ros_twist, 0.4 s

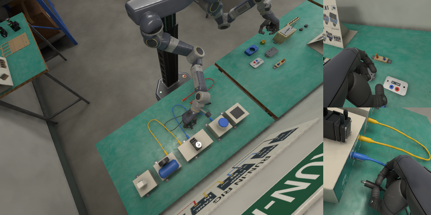R 561 -298 33, 34 -5 -94, -18 -98 -1, 2, tips 18 34 107, 18 56 109, 6 45 63, -10 43 56, -22 42 50. L 408 443 229, 25 -27 -93, -73 -69 0, 14, tips 17 -26 107, 17 -67 108, 6 -43 74, -10 -40 66, -22 -39 59. Base. Camera 716 -514 1004, -37 13 -92, 57 81 -11

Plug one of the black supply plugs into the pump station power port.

right_twist: {linear: {x: 0.032, y: 0.001, z: 0.012}, angular: {x: -0.02, y: 0.00, z: 0.40}}
right_gripper: {position: 0.000}
right_thumb: {thumb_x: 0.000, thumb_y: 0.000, thumb_z: 0.000}
right_index: {index_x: 0.000, index_y: 0.000, index_z: 0.000}
right_middle: {middle_x: 0.000, middle_y: 0.000, middle_z: 0.000}
right_ring: {ring_x: 0.000, ring_y: 0.000, ring_z: 0.000}
right_little: {little_x: 0.000, little_y: 0.000, little_z: 0.000}
left_twist: {linear: {x: 0.000, y: 0.000, z: 0.000}, angular: {x: 0.00, y: 0.00, z: 0.00}}
left_gripper: {position: 0.014}
left_thumb: {thumb_x: 0.000, thumb_y: 0.000, thumb_z: 0.000}
left_index: {index_x: 0.000, index_y: 0.000, index_z: 0.000}
left_middle: {middle_x: 0.000, middle_y: 0.000, middle_z: 0.000}
left_ring: {ring_x: 0.000, ring_y: 0.000, ring_z: 0.000}
left_little: {little_x: 0.000, little_y: 0.000, little_z: 0.000}
cmd_vel: {linear: {x: 0.000, y: 0.000}, angular: {z: 0.000}}
